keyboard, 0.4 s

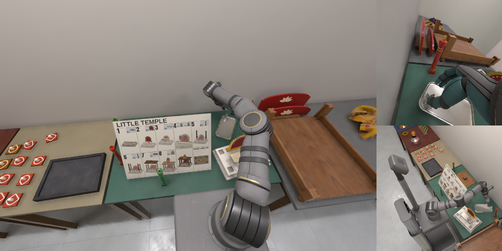R 233 630 621, 12 92 37, 88 7 -47, 35, tips 13 15 104, 18 63 106, 4 63 105. Base. Camera 712, 0 78 63, 100 0 0

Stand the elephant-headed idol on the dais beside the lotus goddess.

> a1 f40 e1 x15 thumb 0 3 0 index 0 -6 0 middle 0 -5 0
